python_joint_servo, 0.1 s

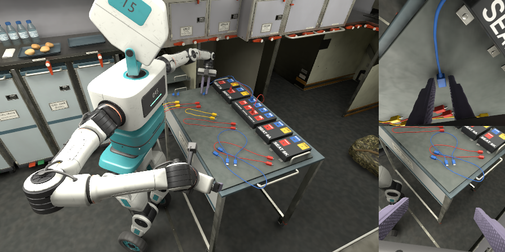R joints 127 72 -123 107 -46 67 121, 429 -228 1068, 6 62 -78, 99 -10 0, 128. L joints 35 81 -95 17 158 -98 -161, 161 689 834, 6 -52 -85, 99 11 0, 26. Torso joints 382. Base. Camera 556 -713 1728, -26 72 -64, 94 35 1
right.servo_j([2.221, 1.250, -2.145, 1.861, -0.801, 1.173, 2.105])
right.gripper.move(0.128)
left.servo_j([0.605, 1.418, -1.654, 0.301, 2.761, -1.708, -2.812])
left.gripper.move(0.026)
torso.move(0.382)
base.move(0.000, 0.000, 0.000)

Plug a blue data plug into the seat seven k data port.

right.servo_j([2.222, 1.249, -2.144, 1.860, -0.800, 1.174, 2.106])
left.servo_j([0.608, 1.439, -1.643, 0.343, 2.747, -1.682, -2.801])
